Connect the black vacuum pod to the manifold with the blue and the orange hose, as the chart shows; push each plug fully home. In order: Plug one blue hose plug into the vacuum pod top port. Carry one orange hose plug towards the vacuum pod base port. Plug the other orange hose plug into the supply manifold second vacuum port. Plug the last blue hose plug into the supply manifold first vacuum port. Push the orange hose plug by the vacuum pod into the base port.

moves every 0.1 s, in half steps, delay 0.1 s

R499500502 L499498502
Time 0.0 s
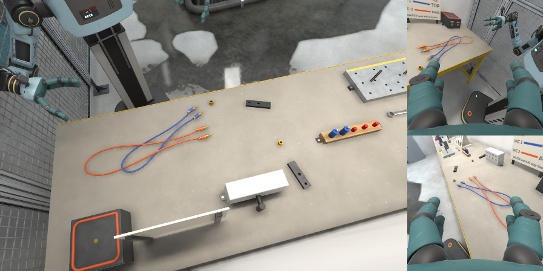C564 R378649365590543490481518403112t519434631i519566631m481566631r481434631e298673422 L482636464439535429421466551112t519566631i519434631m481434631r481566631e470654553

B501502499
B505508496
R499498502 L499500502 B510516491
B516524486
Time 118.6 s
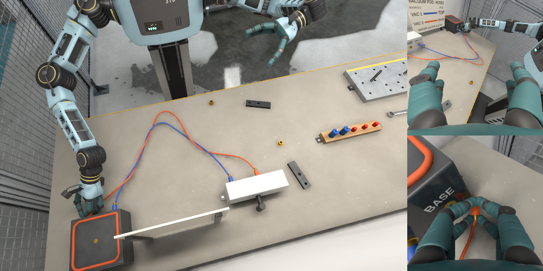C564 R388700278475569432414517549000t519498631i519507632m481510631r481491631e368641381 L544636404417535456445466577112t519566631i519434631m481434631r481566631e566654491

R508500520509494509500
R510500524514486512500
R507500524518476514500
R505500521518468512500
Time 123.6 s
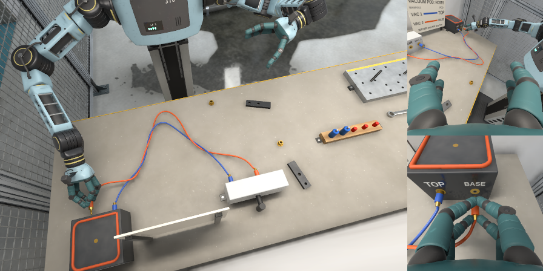C564 R392690286517561423402500478000t519498631i519507632m481510631r481491631e348634393 L544636404417535456445466577112t519566631i519434631m481434631r481566631e566654491

R502498488
R502498488
R504498488
R504500488
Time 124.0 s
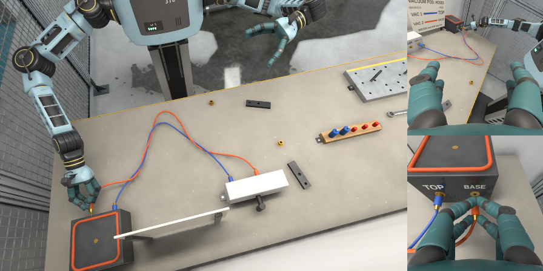C564 R392690284517561423402500478000t519498631i519507632m481510631r481491631e350634392 L544636404417535456445466577112t519566631i519434631m481434631r481566631e566654491

R503502490
hold
hold
hold
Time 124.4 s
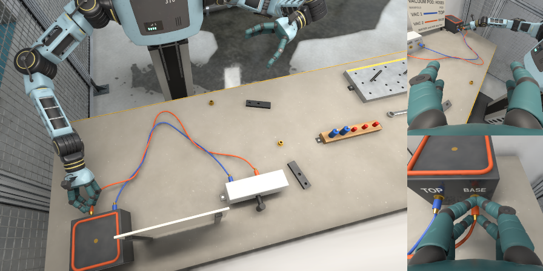C564 R393691282517561423402500478000t519498631i519507632m481510631r481491631e351635391 L544636404417535456445466577112t519566631i519434631m481434631r481566631e566654491

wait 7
R500498500
R501500498498500499500
R503502495496500498500
R503502490495500497500
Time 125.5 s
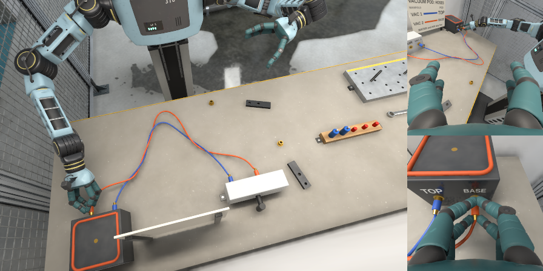C564 R393691282517561423402500478000t519498631i519507632m481510631r481491631e352635390 L544636404417535456445466577112t519566631i519434631m481434631r481566631e566654491

R504500488494500499500
R505500487494500499500
R506498485494498499500
R506498480
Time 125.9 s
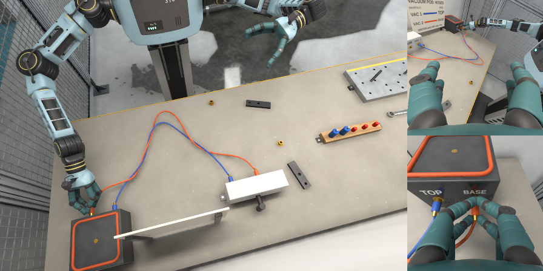C564 R393691281518559421402500478000t519498631i519507632m481510631r481491631e352636390 L544636404417535456445466577112t519566631i519434631m481434631r481566631e566654491

R506498480
R508496481
R509496480e516496483
R509496475
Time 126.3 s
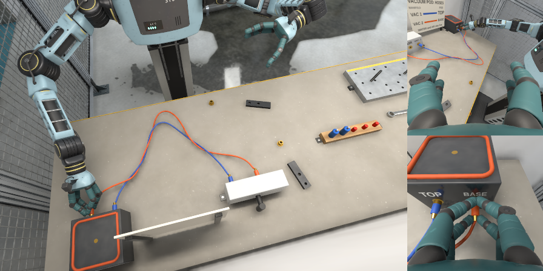C564 R394691280518559421403500478000t519498631i519507632m481510631r481491631e354636389 L544636404417535456445467577112t519566631i519434631m481434631r481566631e566654491

R510496473
R508496477
R507496483
R504496488
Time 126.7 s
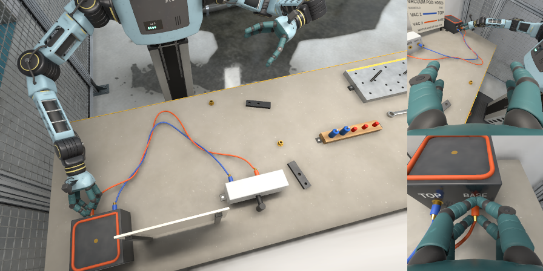C564 R394691279518559421403500478000t519498631i519507632m481510631r481491631e355635388 L544636405417535456445467577112t519566631i519434631m481434631r481566631e566654491

R504496493
R502496496
R502496501
R501496503
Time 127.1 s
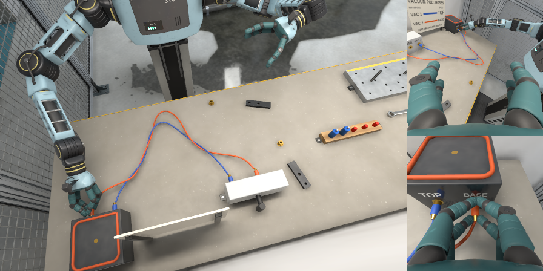C564 R394691279518559421403500478000t519498631i519507632m481510631r481491631e354635388 L544636404417535456445466577112t519566631i519434631m481434631r481566631e566654491

hold
hold
hold
hold
hold
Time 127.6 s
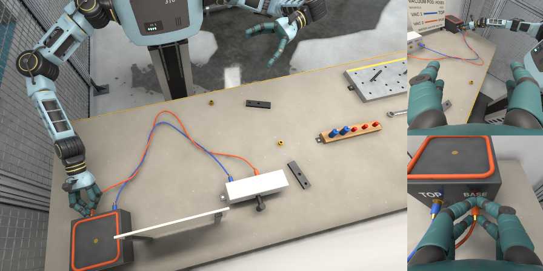C564 R394691279518558421403500477000t519498631i519507632m481510631r481491631e353635389 L544636404417535456445466577112t519566631i519434631m481434631r481566631e566654491

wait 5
R500496500
R499496497497500501500
R501496494
R503494490
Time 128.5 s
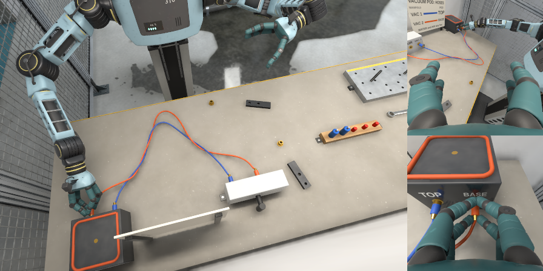C564 R394691279518558420403500478000t519498631i519507632m481510631r481491631e353635389 L544636404417535456445466577112t519566631i519434631m481434631r481566631e566654491

R505494487498500499500
R507494483
R506496480
R508496477
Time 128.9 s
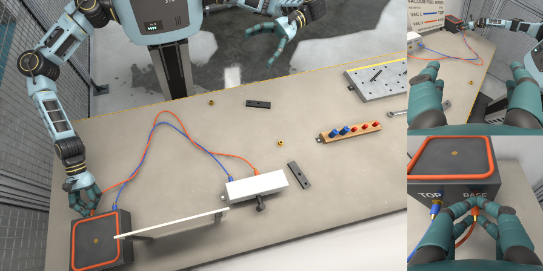C564 R394691279518558420403500478000t519498631i519507632m481510631r481491631e354636389 L544636404417535456445466577112t519566631i519434631m481434631r481566631e566654491

R507496474
R509496471
R507496474
R506496480
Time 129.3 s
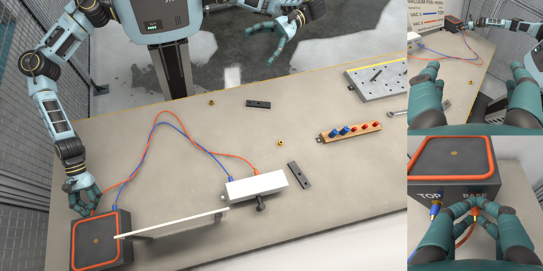C564 R394691278518558421402500478000t519498631i519507632m481510631r481491631e355636388 L544636405417535456445467577112t519566631i519434631m481434631r481566631e566654490

R503496490
R503494495
R501494498
R501494503
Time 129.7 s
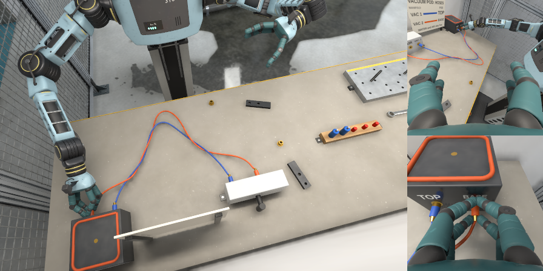C564 R394691278518558421403500478000t519498631i519507632m481510631r481491631e355636388 L544636404417535456445466577112t519566631i519434631m481434631r481566631e566654491

R499494506
R497494510
hold
hold
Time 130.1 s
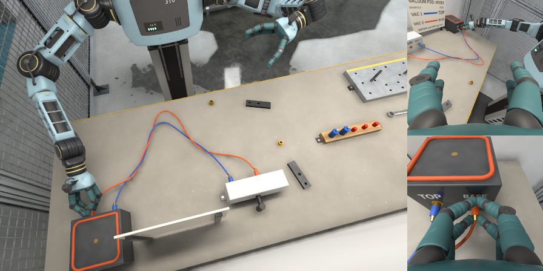C564 R394691278518557420403500478000t519498631i519507632m481510631r481491631e354636389 L544637403417535456445466576112t519566631i519434631m481434631r481566631e566654491

hold
hold
hold
hold
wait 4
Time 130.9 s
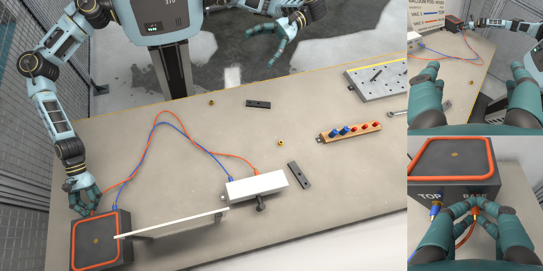C564 R394691279519557420403500477000t519498631i519507632m481510631r481491631e353636390 L544637403417535456445466577112t519566631i519434631m481434631r481566631e566654491

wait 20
R497496510t500519487i500468477m500470480r500531480
R498494512t500500496i500489491m500490493r500511493
R495480522t500480501i500517499m500515500r500485500
R492460536504500502500t500470501i500527500m500524500r500475500
R486430556506500501500i500527501m500527500r500472499
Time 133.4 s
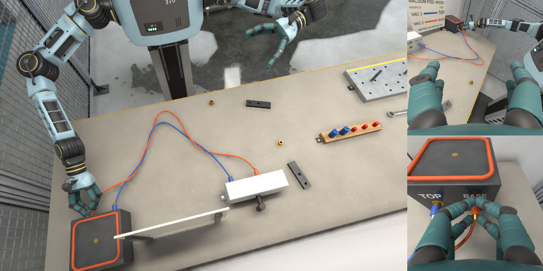C564 R394691279519557420403500477000t519493630i519507630m481511630r481490631e352636390 L544637403417535456445466577112t519566631i519434631m481434631r481566631e566654491

R485410571508500502500t500483500m500517500r500482500
R481390587511500501500m500507500r500493499
R478378601511500501500r500499500
R476372612511498501500
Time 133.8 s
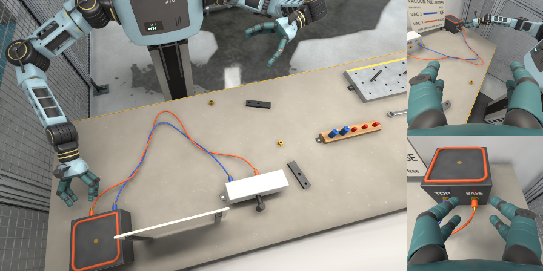C564 R391679289518559421402500478050t519466632i519533631m481535631r481465631e344629397 L544637404417535456445466577112t519566631i519434631m481434631r481566631e566654491

R477374615512498502500
R478386609512498504500
R480402596510498503500
R484422577508498502500
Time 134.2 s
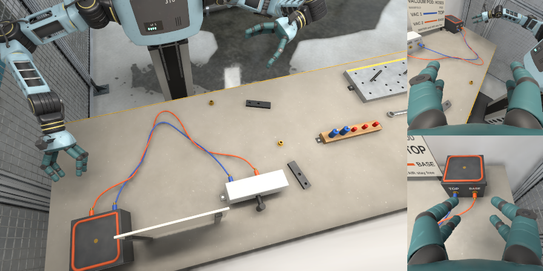C564 R387660305517563424402500478052t519466631i519534631m481535631r481465631e336620410 L544636404417535456445466577112t519566631i519434631m481434631r481566631e566654491

R487438559506498501500
R493460539506500501500
R495478522504500500500
hold
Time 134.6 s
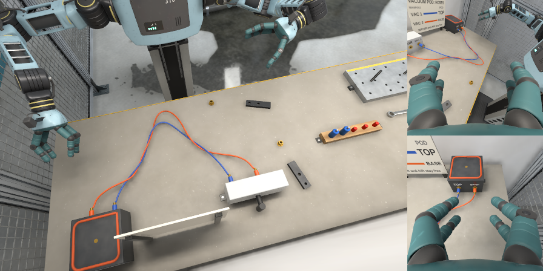C564 R385650315517566426403500477052t519466631i519534631m481535631r481465631e332617418 L544636404417535456445466577112t519566631i519434631m481434631r481566631e566654491

hold
hold
hold
hold
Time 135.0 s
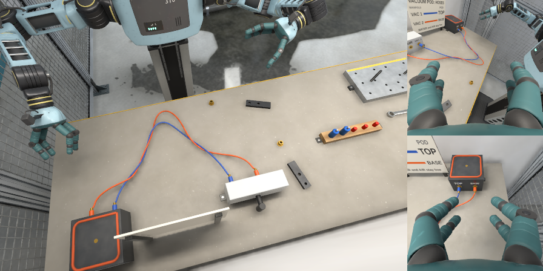C564 R385649316517567427403500477052t519466631i519534631m481535631r481465631e332616419 L544636404417535456445466577112t519566631i519434631m481434631r481566631e566654491

hold
hold
hold
hold
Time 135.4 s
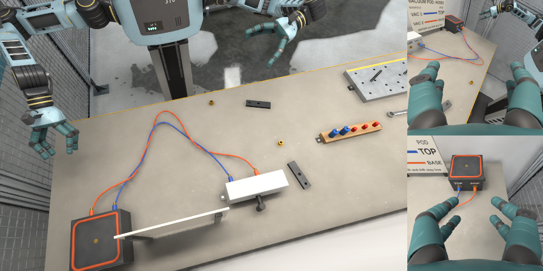C564 R385649316517567427403500477052t519466631i519534631m481535631r481465631e332616419 L544636404417535456445466577112t519566631i519434631m481434631r481566631e566654491

hold
hold
hold
hold
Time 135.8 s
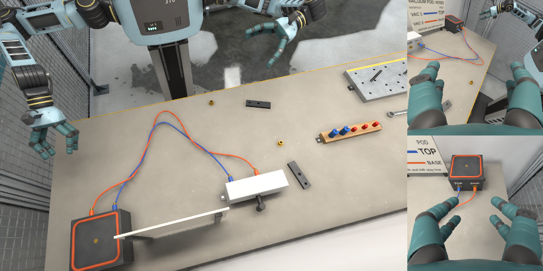C564 R385649316517567427403500477052t519466631i519534631m481535631r481465631e332616419 L544636404417535456445466577112t519566631i519434631m481434631r481566631e566654491

done
